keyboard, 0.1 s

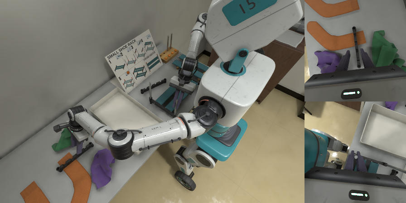R 121 799 542, -18 94 -30, -86 0 52, 11. L -422 862 318, -29 91 -28, -70 0 71, 42. Base. Camera 960, -2 81 58, 100 2 0

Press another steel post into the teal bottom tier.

R> z15
